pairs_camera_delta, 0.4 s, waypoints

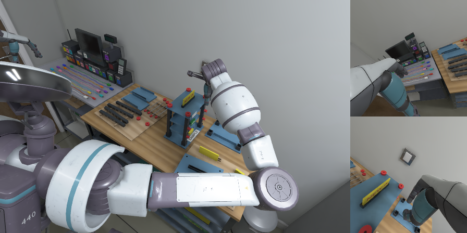R 174 -85 956, -6 74 67, 46 -58 67, 9, tips 22 36 152, 24 77 153, 9 54 91. L -787 -302 992, -5 74 68, -26 64 -72, 119, tips 21 14 152, 30 -130 154, 6 -130 154. Base. Camera 890, 5 -74 -67

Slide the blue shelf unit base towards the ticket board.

R: position x=+108 y=+90 z=+38 rotation rx=-0.1 ry=+3.0 rz=+2.5 grip=+13 thumb thumb_x=-1 thumb_y=-8 thumb_z=+2 index index_x=-1 index_y=+10 index_z=+1 middle middle_x=+0 middle_y=+0 middle_z=+2 | L: position x=+0 y=+0 z=+0 rotation rx=-0.1 ry=-0.1 rz=+0.1 | base forward=+0 left=+0 turn_left=+0.0
